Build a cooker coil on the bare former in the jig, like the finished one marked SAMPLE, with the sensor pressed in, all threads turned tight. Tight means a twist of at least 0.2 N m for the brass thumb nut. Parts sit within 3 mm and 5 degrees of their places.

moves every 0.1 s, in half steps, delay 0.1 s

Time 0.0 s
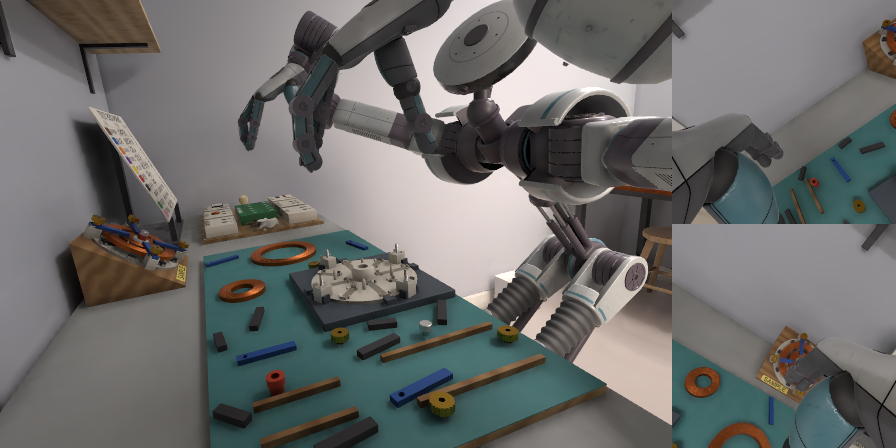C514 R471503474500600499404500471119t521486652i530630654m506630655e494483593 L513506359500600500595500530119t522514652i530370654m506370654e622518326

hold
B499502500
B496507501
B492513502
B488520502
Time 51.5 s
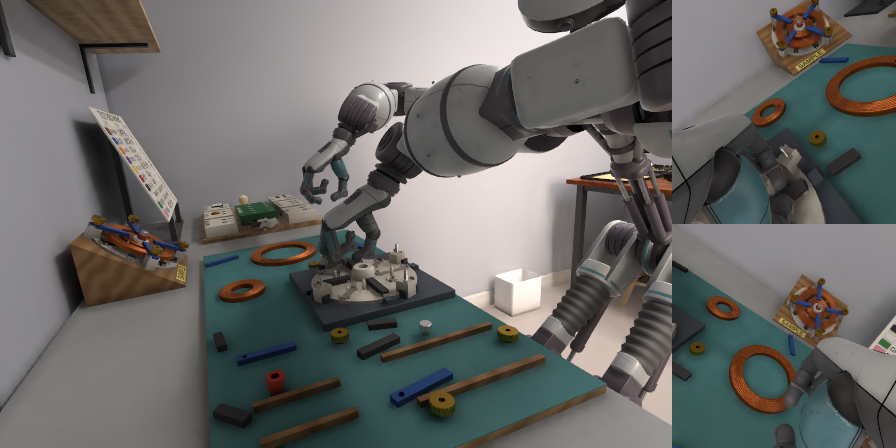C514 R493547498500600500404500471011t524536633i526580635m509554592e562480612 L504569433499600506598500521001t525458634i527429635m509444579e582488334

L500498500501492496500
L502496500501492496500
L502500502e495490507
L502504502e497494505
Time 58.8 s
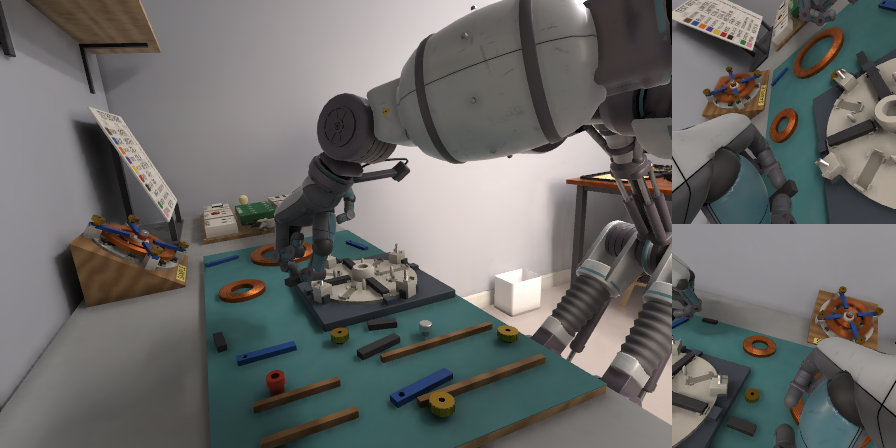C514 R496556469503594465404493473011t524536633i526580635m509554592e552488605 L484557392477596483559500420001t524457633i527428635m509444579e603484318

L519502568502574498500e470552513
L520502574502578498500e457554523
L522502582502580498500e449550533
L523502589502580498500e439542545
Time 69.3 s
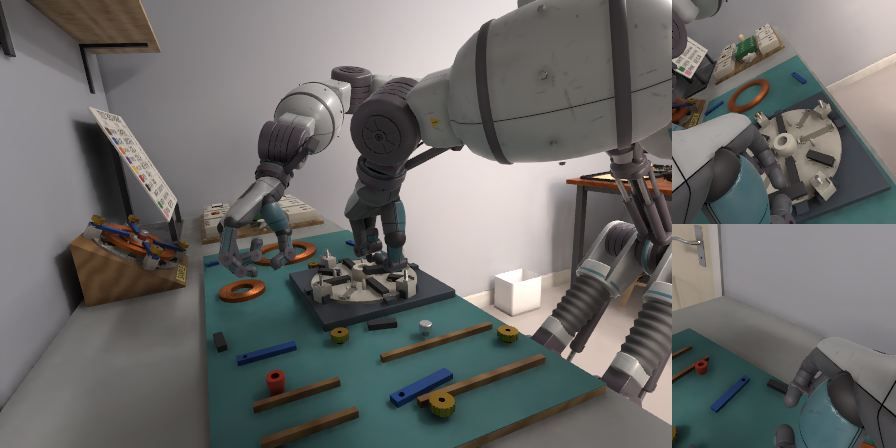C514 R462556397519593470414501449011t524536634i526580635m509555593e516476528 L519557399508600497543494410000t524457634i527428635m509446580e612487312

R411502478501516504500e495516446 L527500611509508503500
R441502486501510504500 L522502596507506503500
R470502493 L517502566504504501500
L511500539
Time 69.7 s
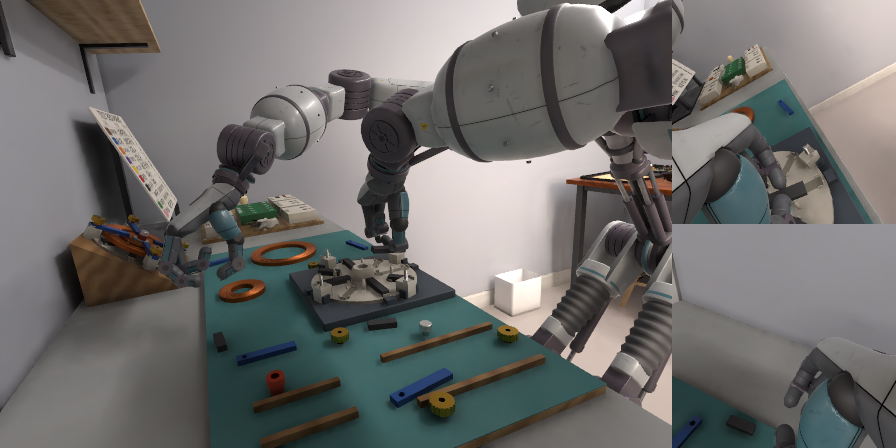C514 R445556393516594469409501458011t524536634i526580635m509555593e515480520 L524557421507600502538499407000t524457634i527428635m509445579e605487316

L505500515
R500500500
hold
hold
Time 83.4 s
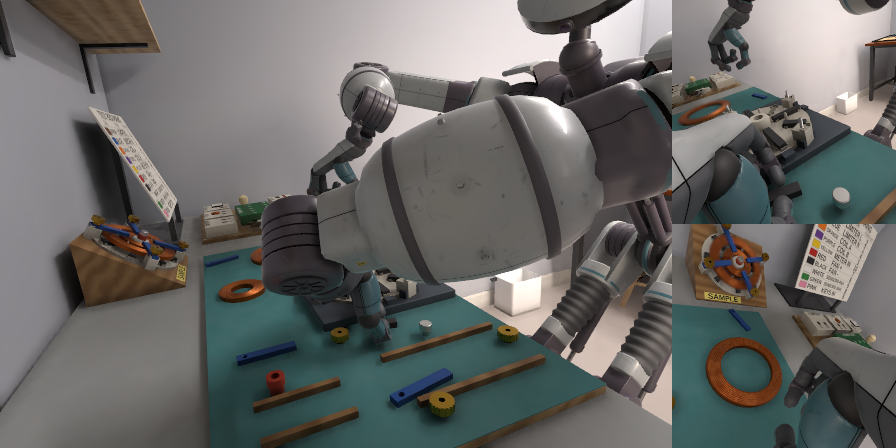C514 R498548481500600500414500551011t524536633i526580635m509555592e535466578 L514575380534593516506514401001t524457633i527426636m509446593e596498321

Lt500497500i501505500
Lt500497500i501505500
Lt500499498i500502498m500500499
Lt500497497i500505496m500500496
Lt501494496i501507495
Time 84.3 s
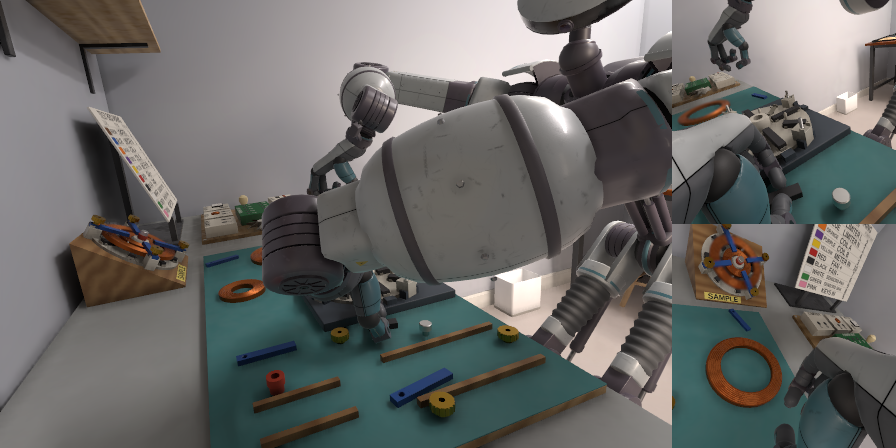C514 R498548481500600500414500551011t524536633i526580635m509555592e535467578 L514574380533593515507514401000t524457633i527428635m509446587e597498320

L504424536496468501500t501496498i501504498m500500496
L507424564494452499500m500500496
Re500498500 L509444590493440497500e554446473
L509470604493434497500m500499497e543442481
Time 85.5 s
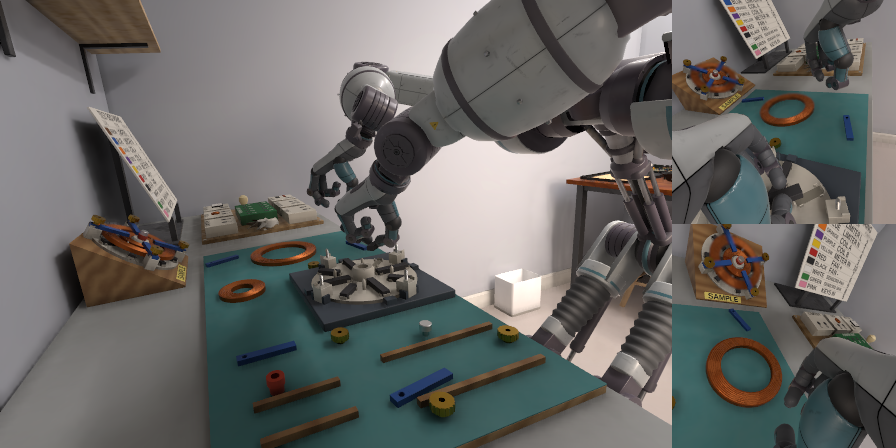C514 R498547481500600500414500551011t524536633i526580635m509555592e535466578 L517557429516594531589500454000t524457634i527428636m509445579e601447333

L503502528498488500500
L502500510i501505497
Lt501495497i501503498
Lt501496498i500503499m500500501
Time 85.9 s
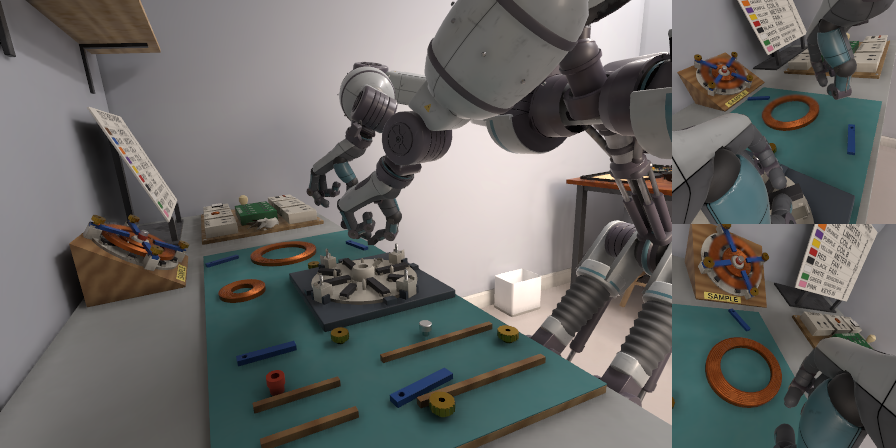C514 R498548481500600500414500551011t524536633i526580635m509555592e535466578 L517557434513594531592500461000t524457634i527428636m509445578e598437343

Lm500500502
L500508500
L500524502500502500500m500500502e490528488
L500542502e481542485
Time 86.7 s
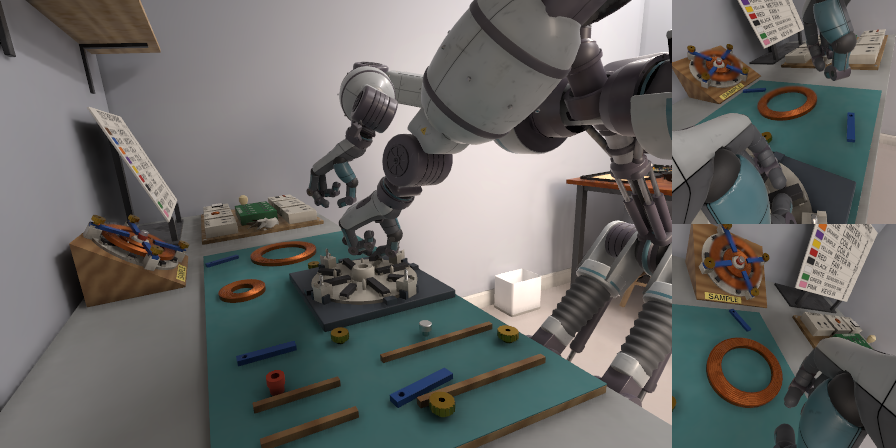C514 R498548481500600500414500550011t524536633i526580635m509555592e535466578 L517568434514594532591500459000t525457633i527428636m509445581e592443343

L502508500t500497499e496502503
Le499498504
Le500500500
Le500500500
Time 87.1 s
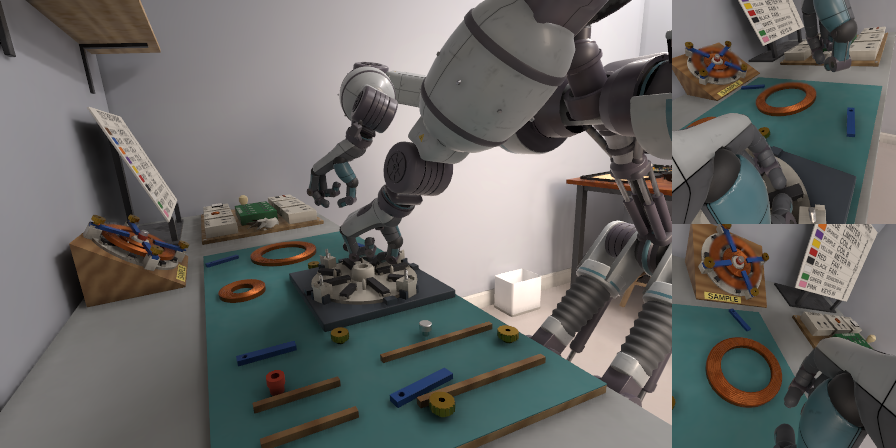C514 R498548481500600500414500551011t524536633i526580635m509555592e535466578 L517569434514594532591500459000t525457633i527428636m509445581e592444344

Le500500500
Le500500500
R495500495500498500500t500497500i499502500 Lt500498499i500502499
R481500485498492500500 Lt500499500i500501500e502512489
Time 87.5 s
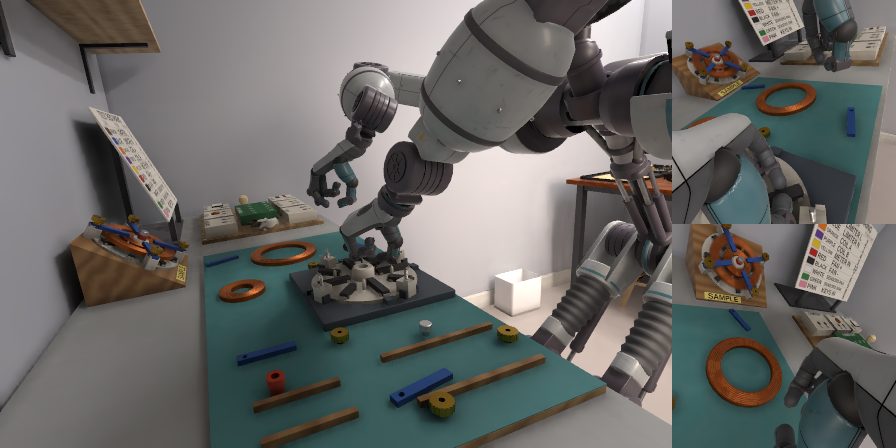C514 R498547481500600500414500550011t524536633i526581635m509555592e535466578 L517569434514594532591500459000t525457633i527428636m509445581e592444344

R464500469496480501500i500502500 Lt500501500i500499500
R443500451496462503500e495506495 L500500500e507522479
R429502439494446503500e496510499 L498492500500502500500t500502500i500498500e510526472
R424502436490436504500e500516510 L498476500498504500500t500503500i500497500m500500501e520532462
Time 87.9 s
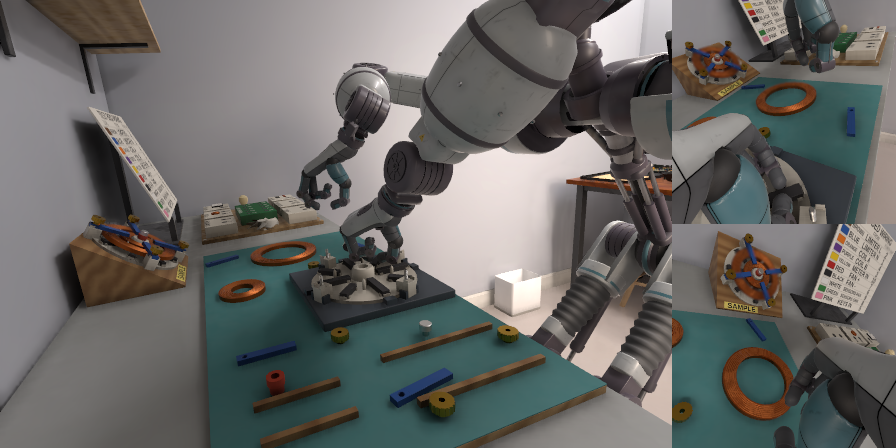C514 R489548473500600499405500532015t524534633i526583635m509555592e534467576 L517569435514594531591500459001t525457633i527427636m509445581e593448339

R429498441488434502500e503520516 L488458500496510503500t500505500i499494500m500501506e524546451
R439498451490438502500e503524516 L470452501491522506500t500508500i499492499m500500507e515582443
R444498457490442502500e500522512 L451450496485532509500i499493499m500500507e500596453
R444502455490442500500e497522505 L436462492482540511500m500500506e477588482
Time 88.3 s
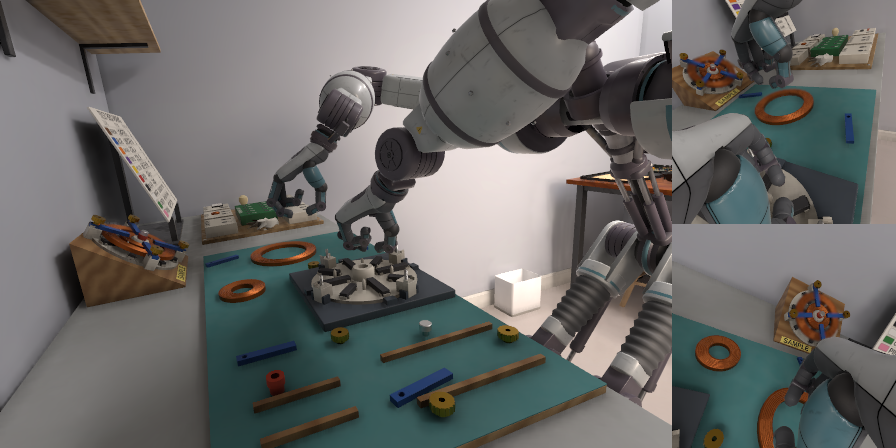C514 R476547461501600495401501488015t524534633i526583635m509555592e533471577 L513561434514596525586500449011t524464633i526420635m509445587e596461330

R441502451488438498500e491522495 L421474491480550515500e461570507
R441502453487436496500e485522484 L420488493481554517500e449560523
R442500457489440498500 L426496494483552519500m500500501e452552526
R446498458489444498500 L432498493485550521500
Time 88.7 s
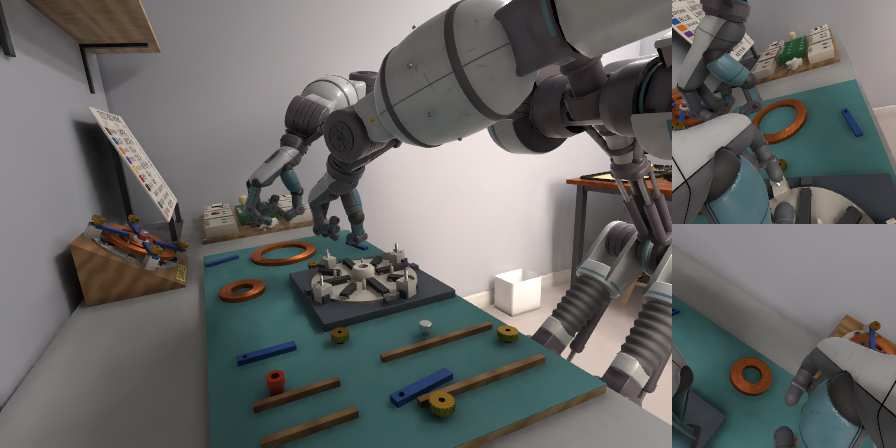C514 R464548452507599491416501446015t524534633i526583635m509555592e530475573 L497556432509599507563499423015t524466633i526417635m509445592e587474333

R448498456491444497500e466560457 L434500491488548522500
R446500454493444495500 L431502489488548524500
R443502453493444495500e457602426 L430502491490548526500e460544529
R439502449493444495500e456608404 L425502488492546524500e463540535
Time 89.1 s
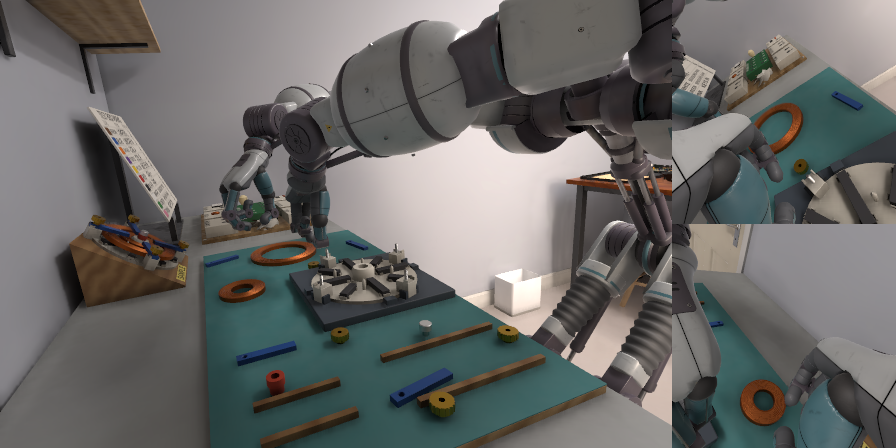C514 R453547443513599491444501417015t524534633i526583635m509555592e522489561 L483556430493600497533499406015t524467634i526417635m509445592e579485338

R439510449495444493500e459586375 L423500488494542523500e462542537
R445512448497450492500 L437502488497532519500e469536532
R454514453497460496500 L458500491498520512500
R461516460500466498500 L473498494499512506500
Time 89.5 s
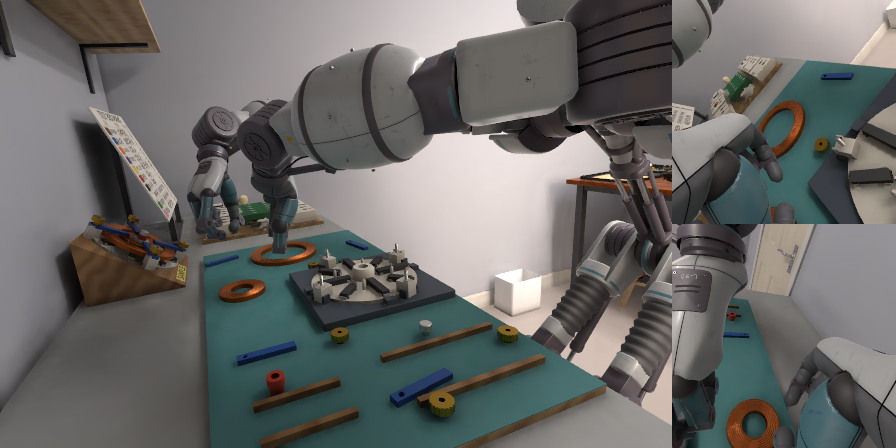C514 R441549433521598494478499402015t524534633i526583635m509555592e514502535 L468557427479598498506499400015t524467634i526417635m509445592e572492345

R462516466500470498500 L479496497499508506500
R469524473502474498500 L488500498
R478532479502480500500 L494502499
R490522488
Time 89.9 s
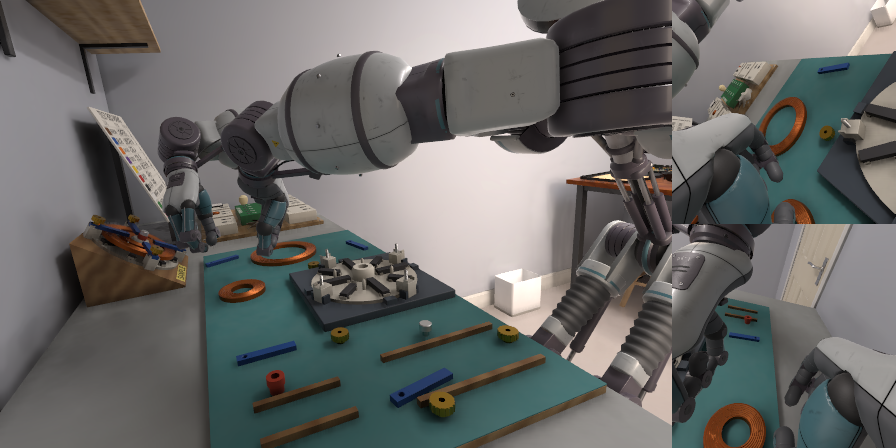C514 R435554427524597498499498400015t524534633i526583635m509555592e514505508 L464556427476597499501499400015t524467634i526417635m509445592e571494347

R497508496502496502500
hold
hold
R500518502 L497516496
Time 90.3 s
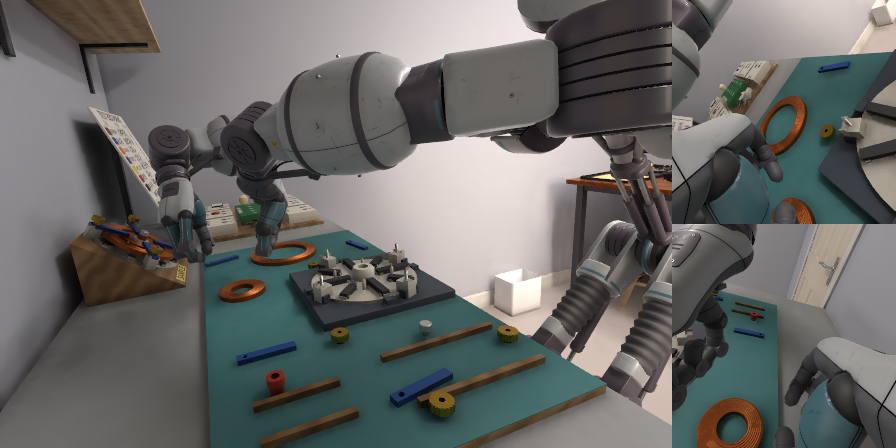C514 R434556426524597499502499400015t524534633i526583635m509555592e514505505 L464556427475597499502499400015t524467634i526417635m509445592e571494347

R504538499 L493538493
R506564501502502498500 L489562494502500500500e491534508
R506574501 L487574494e495540507
R504572501502500500500 L491570495502500500500e495538507
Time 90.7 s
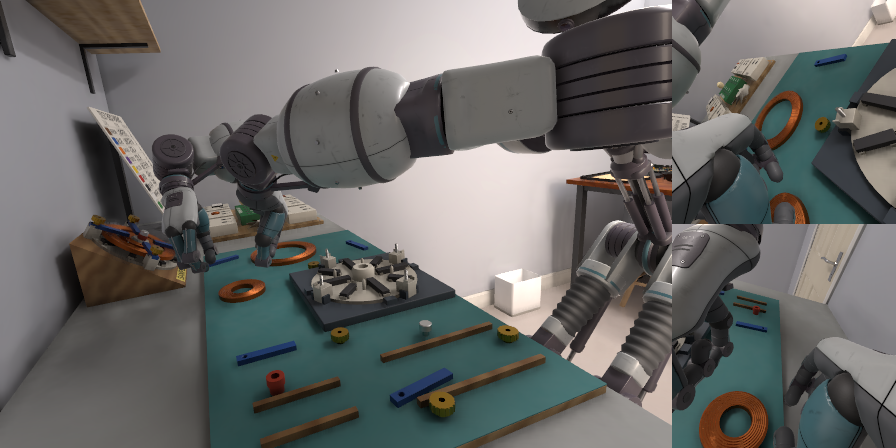C514 R435565426524597500501499400015t524534633i526583635m509555592e514511506 L463565426476597499501500400015t524467634i526417635m509445592e570500348

R502554500 L495554497
R502536498 L500534500
R502524500 L502524500
R500510502 L502512500
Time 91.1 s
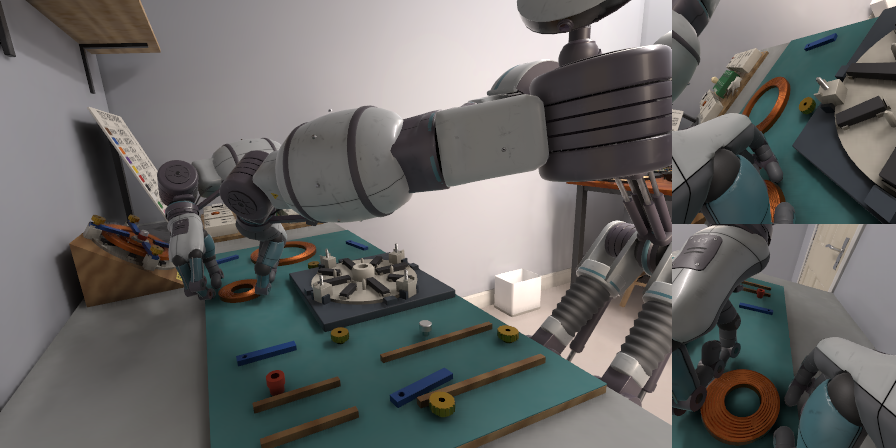C514 R435576426524597500502500400015t524534633i526583635m509555592e515515505 L462575425476597500501500400015t524467634i526417635m509445592e569505349

R500506502
hold
hold
R506502499t501499501 L492502499i500500501
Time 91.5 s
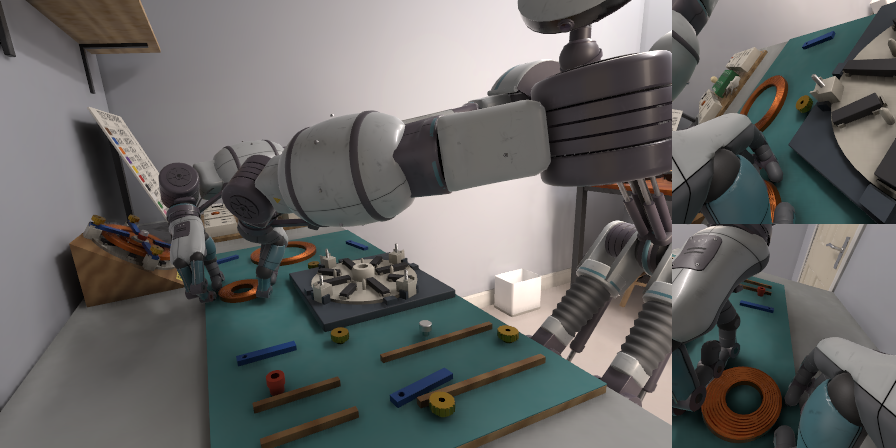C514 R435576426524597500502500400014t524534633i526583635m509555592e515515505 L462576425476597500502501400015t524467633i526418634m509445592e569506349

R512500500e497496529 L486500500
R514500502e495494533 L484498501
R512500500 L488500502
Li499498502
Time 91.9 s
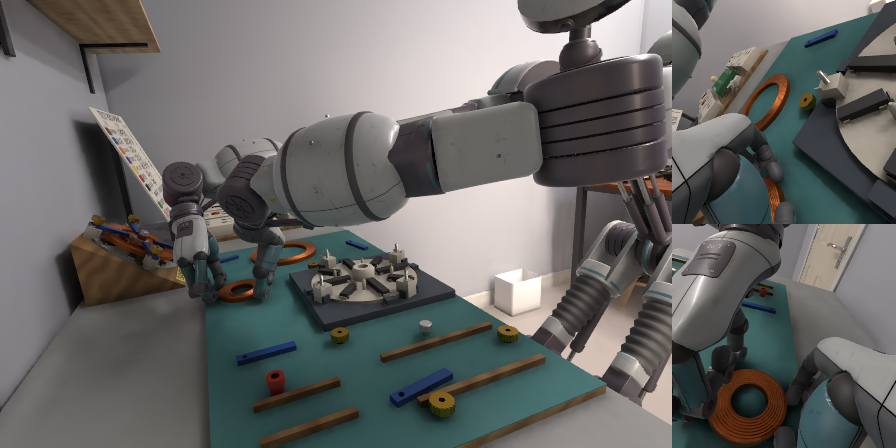C514 R437576426524597501501500400016t522533633i525585636m509555592e514514510 L460576426476597500501500400015t526467633i526418635m509445592e568506351

Lt498499500
Rt504500500i501497499 L491500495
Ri500496499 Lt497499500
R508500499t505500501i501496499 L491498497i498498502
R508494499t503502500i500497499 L491492497t496499499
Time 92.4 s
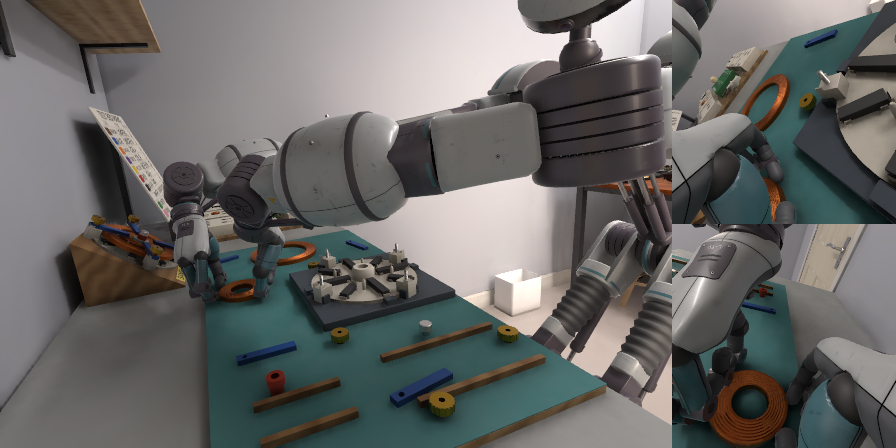C514 R437576426524597500501500400017t522533633i525585636m509555592e514514510 L460576426476597500501500400014t526466634i526418635m509445592e568506351

R508484499t503505499i501495498m500500498 L491482495
R512460498t503508498i501493497m500499496 L495458495t496500499i498498501e500472498
R520436497500498500500i501492497 L505434495
R548424494500496500500t504507498m500500496 L532418495500496500500i499500500
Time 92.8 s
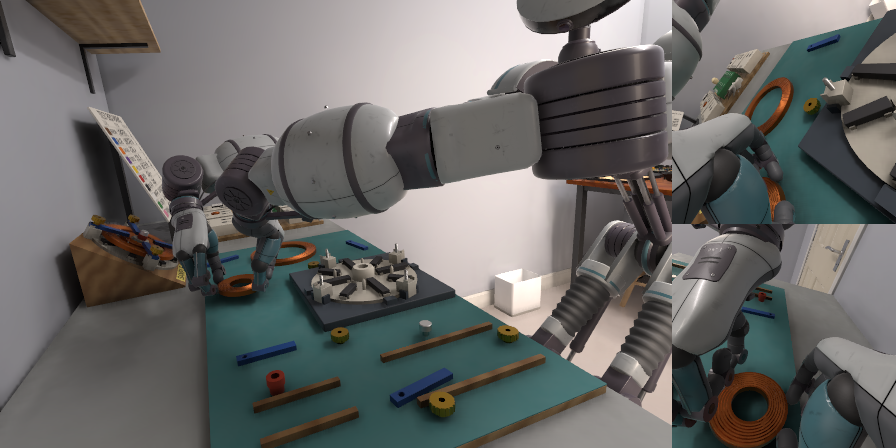C514 R438568426524597501501500400015t520534633i525585636m509554589e514511513 L461569426476597500501500400015t525466633i525415637m509445592e569501349

R578428491m500500496 L561424492500496500500i499501499e542450446
R601446487500496500500m500500496e500476597 L585444488500494500500e558450432
R615468485500496498500e505484590 L599466488t496501501i499502499e567460428
R621486484500494498500m500500496e507494578 L605484487500496500500e574472431
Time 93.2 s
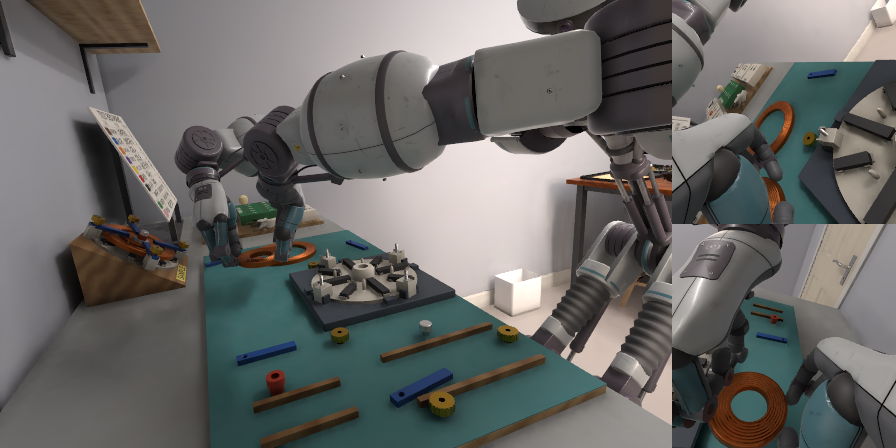C514 R455557423523597502503501400013t520535633i525584636m509554584e514506530 L478557424476597499504499400015t524466633i525415636m509445592e580492336

R621496484e510500569 L607494486502496500500t499499500i500502499e572478435
R621498484497494496500t505504499i501494498m500500496e510500559 L608498488502496498500t500497499i501504498m500500498e573482439
R621498486t505503499i501496498m500501497e509500551 L608498488502496498500t500494499i501506498m500501496e574482447
R619498486500496498500t505502499e509498543 L606498489502496498500t500494498e572484447
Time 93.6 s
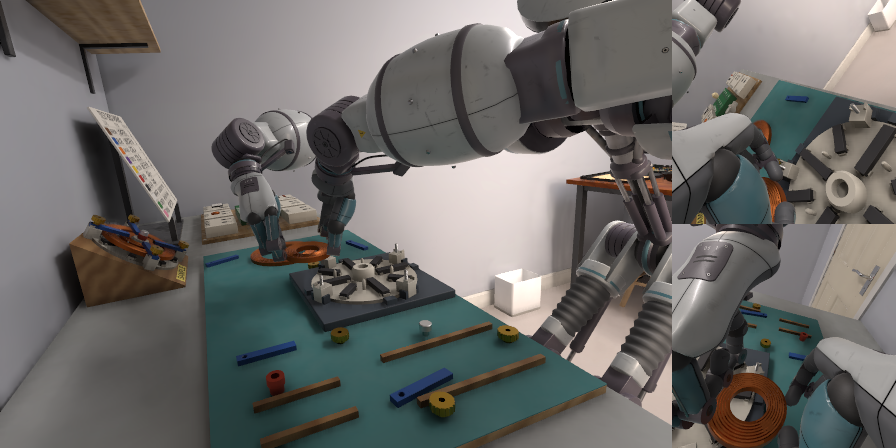C514 R479557420523597502506500400012t520536632i525583636m509554580e516505542 L501557422475597498506500400014t526466633i526417635m509446591e595487323

R613500487500496498500t504500500i500498499e508498535 L602498489502496498500m500500496e569486454
R591500489m500500502e506498525 L580498491i500504499m500500496
R566502493i500499499m500500503e505500519 L554498493t498498500i500502500m500500496
R536500496t504499501m500500505 L524498496t498500500i500501500m500500496
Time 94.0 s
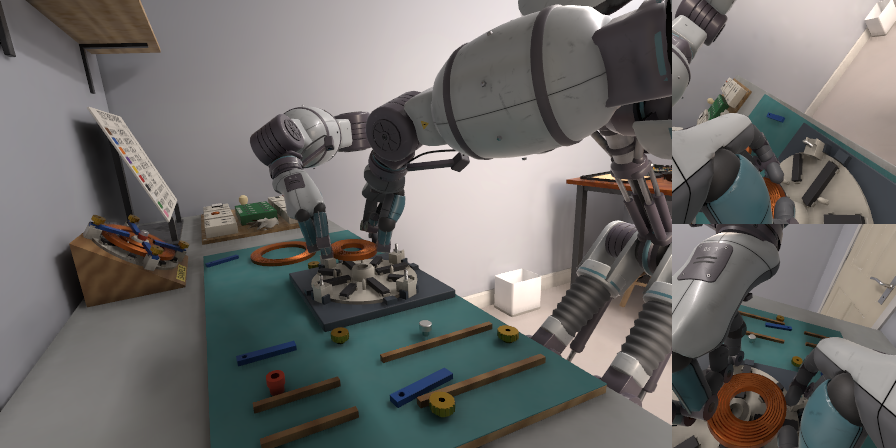C514 R496556418523597502508500400013t521535632i526583635m509555581e517504548 L519557420475597498508500400009t527462632i527420634m509446585e607484315

Rm500499505 L504500497t497501500i499500500m500500496
Ri500499500m500499504 Lt497502500i499499500m500499498
Rm500500503 Li499498501m500499501
R508502499t504501500m500500501 L496500499498498500500t498502501m500500504
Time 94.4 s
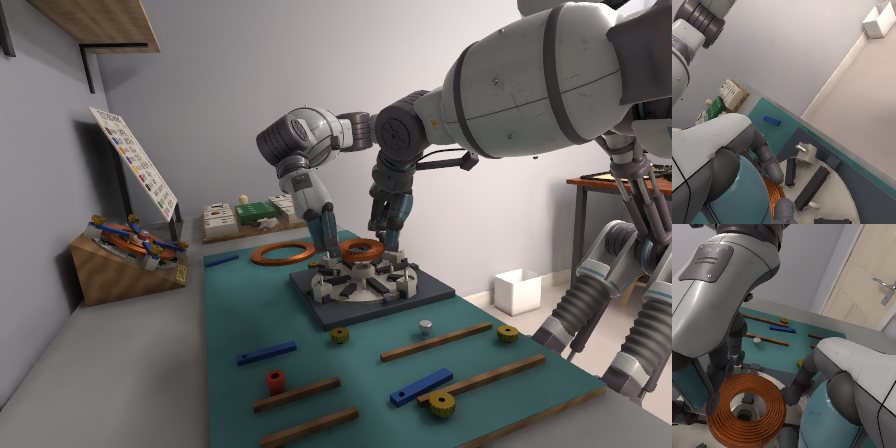C514 R497557418524597502508500400014t520534633i525584635m509554586e517505548 L520557420476597498508500400011t526464632i526421634m509445582e608484314

R508518499493500497500m500500499 L497514496491498497500m500500505
R508536499487500494500 L497530496487500494500m500500504
R506544501489500494500t504502499i500498499 L494538499m500500503
R504538499 L492534499m500500503
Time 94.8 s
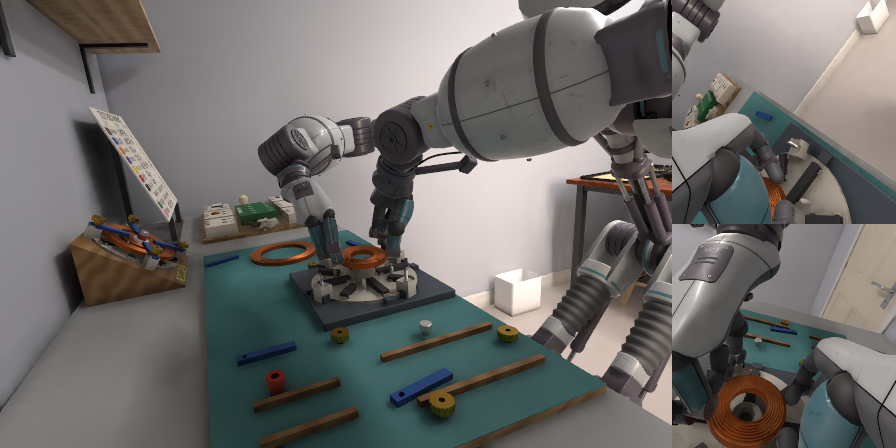C514 R498562417527596496508494400014t520534633i525584635m509554585e518511550 L521562419479597492508494400012t525465633i526420634m509445588e605484316

R508530497t504503500i500497499m500500499 L495528497498498500500
R510522496t504503500m500501498e500506502 L497520496t499501500
Rt504504500i501496499m500501497e501500504 L496512499m500500501e494500503
R504504501m500501497 Li500499501
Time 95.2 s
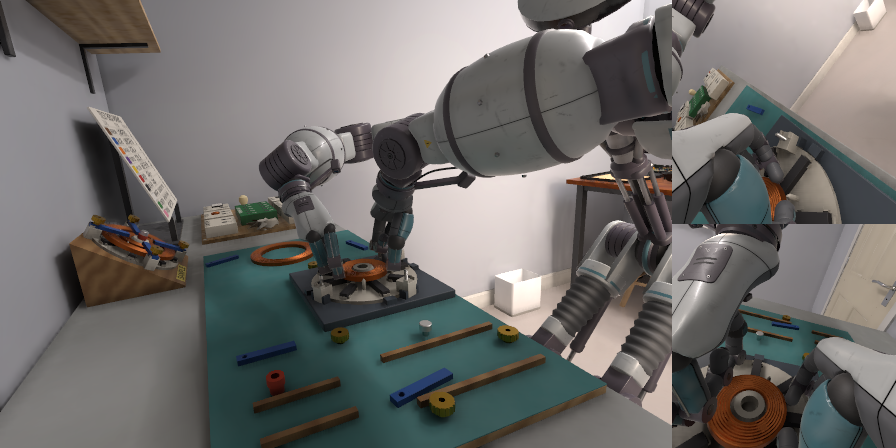C514 R498567417527596496508494401014t520534633i526583635m509555583e518513550 L521567419479597491508493401013t525466633i526419634m509446590e604486317

Rt504503499 L494498499500500500500
Ri500497499 Lm500500501
Rt504502499i500498499m500500501
R504500499m500499501
R496500499t504501500i500499500m500499503 L504500499t498501500i499498501
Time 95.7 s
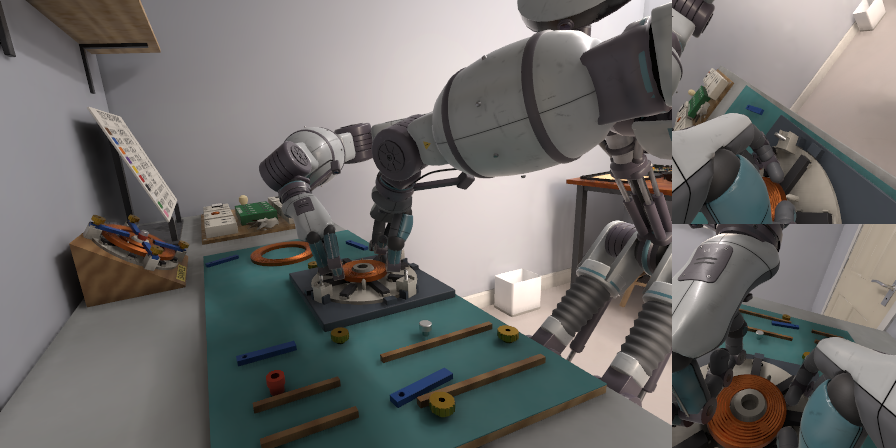C514 R498567417527596496508493401014t520535633i526583635m509555582e518513550 L521567419479597491508493401013t526466633i527419634m509446591e604486317

R486496498t504498500i500501500m500499507 L512498502t499502500i499497501m500500501
R486478500t502497500i499503500m500499509 L511482502t499503500i499496500m500500502
R487458508t501496500i500503500m499500508 L501462508
R469448536500502500500e504474522 L480450536502502502500e475474522
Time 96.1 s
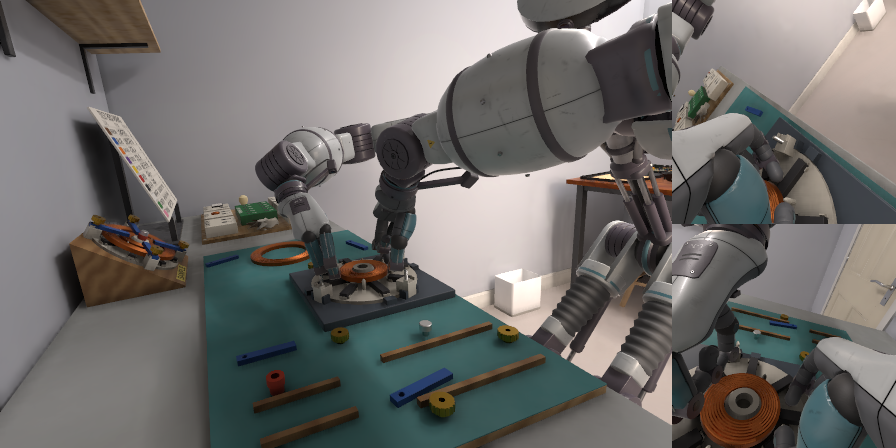C514 R496565417527596496508493401016t524533633i525584635m509554590e518512549 L522565419479597491508493401017t524468633i526416635m509446592e605484316

R442450566502504500500e508472535 L461452569503506504500e444472544
R418470591502506498500e512482545 L443470597501508504500e415484559
R409490600502508498500e513492542 L433488608503510504500e409498574
R406502603504508497500e512498538 L429500611505510505500e405506577
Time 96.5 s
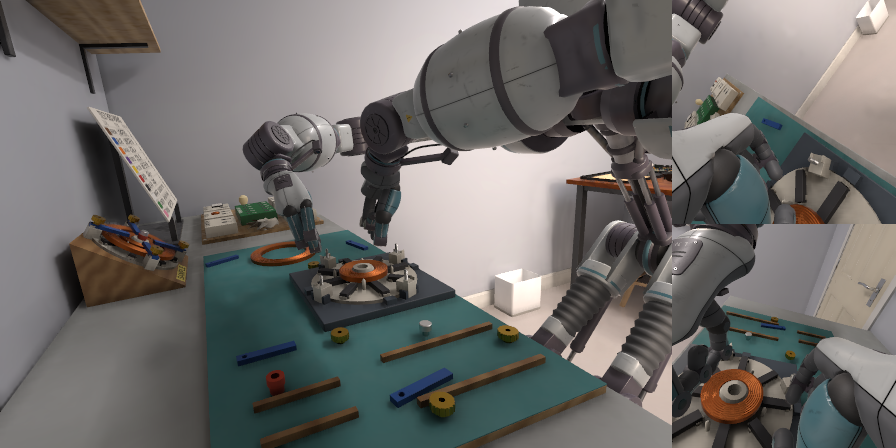C514 R484556432527596496505494400018t525531633i526585635m508554593e520508558 L514557435476597493504494400018t524469633i525415635m509446593e590481328

R408500603506508497500e511496531 L431500609505510507500e414510579
R410500602506508497500e508496521 L435502608503512508500e418518583
R410496602504510499500e507494519 L433498608504512510500e421518584
R408500603504510499500e504496510 L435502606505510507500e429520585
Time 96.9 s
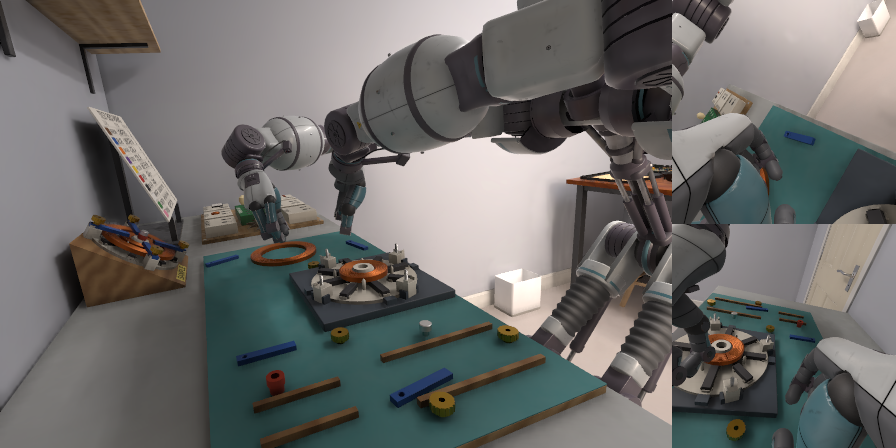C514 R465556453529596496498496400018t525531633i526585635m508554593e522508563 L499556458473596498496497400018t524469633i525415635m509446593e573484346

R408500603504508499500e500496500 L439502599505506505500e439518583
R411500600504506499500e496494490 L452500575503504506500e454514564
R418500593504506499500e493492483 L468500550e471510543
R437500569504504499500 L485500521e487508520
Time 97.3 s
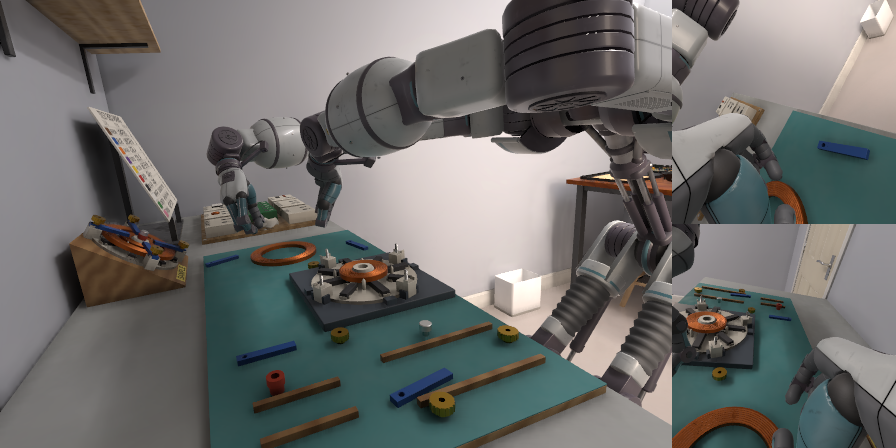C514 R446556475530595496492498400018t525531633i526585635m508554593e522507563 L488557477470595502491499400018t524469633i525415635m509446593e563487361

R459500543 L497498507e497504505
R481500519 Le502498498
L500500498
R498500500
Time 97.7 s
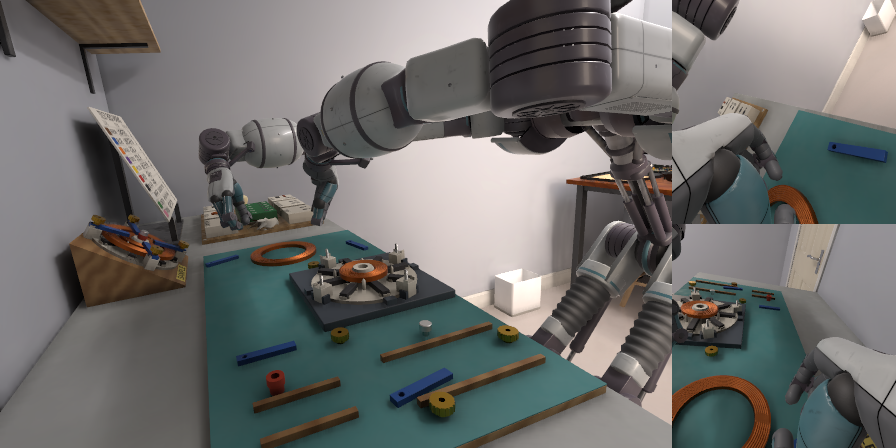C514 R439556484531595496491499400018t525531633i526585635m508554593e521506560 L487557479469595502492499400018t524469633i525415635m509446593e562487361

R500502500
hold
hold
hold
R500500498
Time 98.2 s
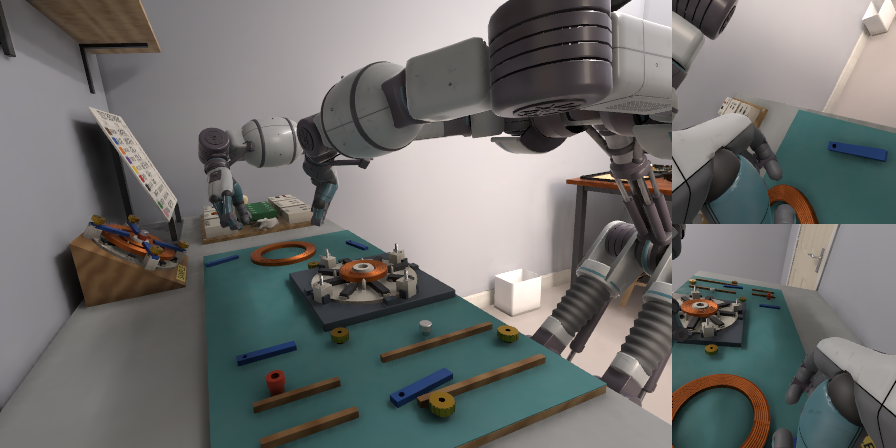C514 R439556484531595497491499400018t525531633i526585635m508554593e521506560 L487557479469595502492499400018t524469633i525415635m509446593e562487361

hold
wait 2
R502516498 L498516498
R502536498502500500500 L496536499502502500500
R501562496 L493560497e496538501
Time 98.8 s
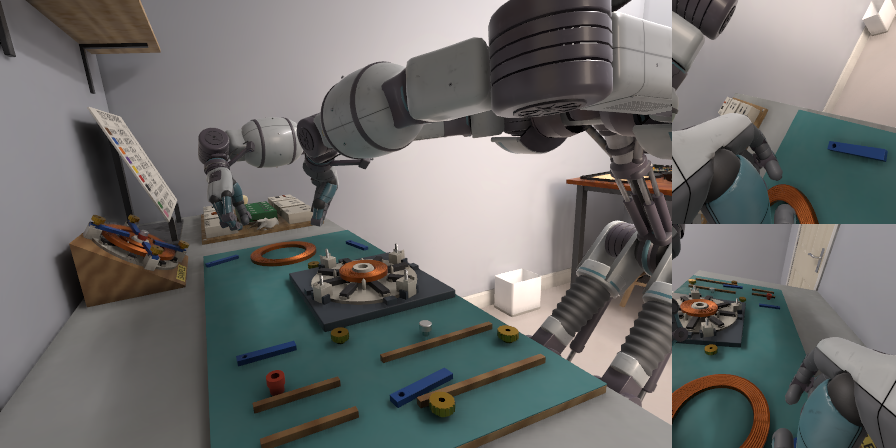C514 R439558483531595497491499400018t525531633i526585635m508554593e521508559 L487559479469595502491499400018t524469633i525415635m509446593e562490361

R501574496 L491572497502500500500e496538503
R504568497502500500500 L494566499e495538505
R502552500 L498552500e496532503
R502536500 L500534500e498518502
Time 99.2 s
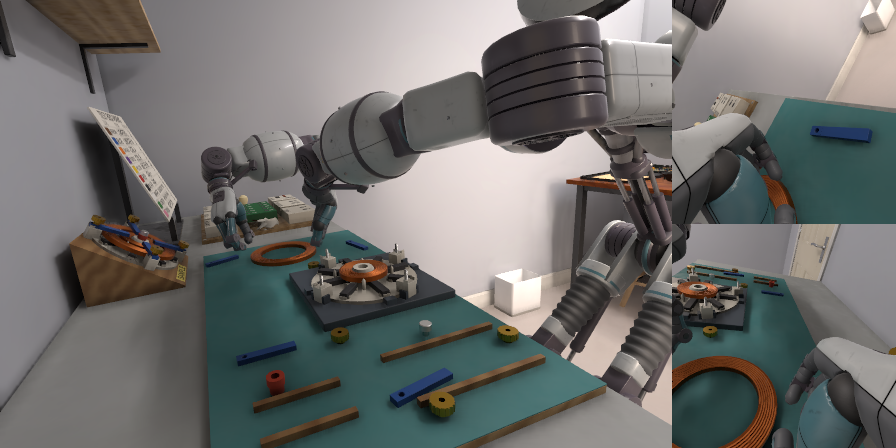C514 R439572483531595498491501400018t525531633i526585635m508554593e521514558 L485572478470595503491501400018t524469633i525415635m509446593e561498362

R500522500 L500520500
R500510500
L502506500
Li500500501
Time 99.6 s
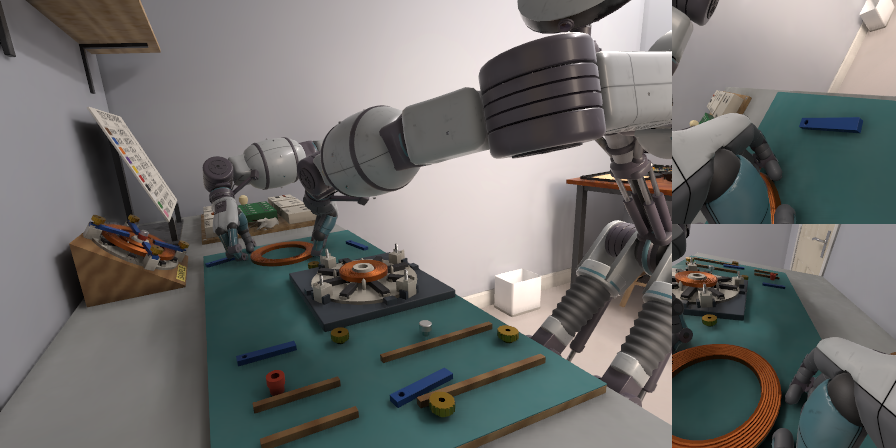C514 R440576483531595498491501400018t525531633i526585635m508554593e521515557 L485575478469595503491501400018t524469633i525415634m509446593e561499362

hold
R500502500t499500501i499500501 L500504500
R508500499 L494502501
R514498498 L487500504i500500501
R514500498 L484498503500500500500
R510500498 L488500502
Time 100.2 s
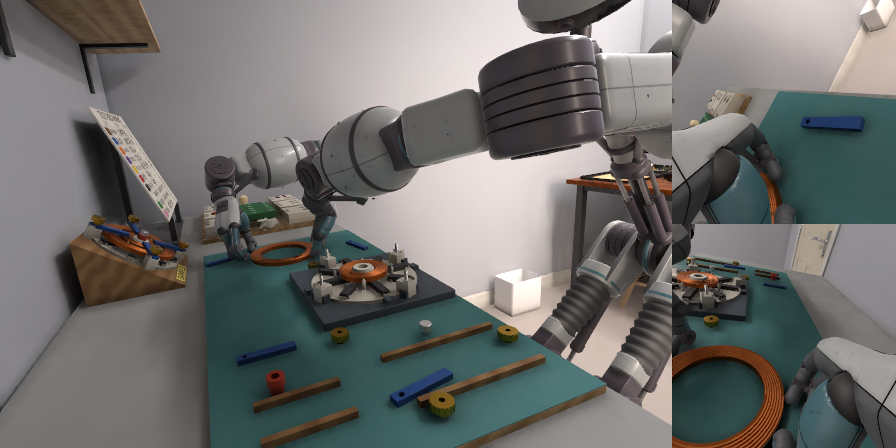C514 R441576482531595498491501400018t523531633i525585636m508554593e522515560 L484575479469595504491501400018t525469633i526415635m509446593e560500364

R510500498 L492500499
Rt502500500 Li499499501
Lt497500501
Lt496500501
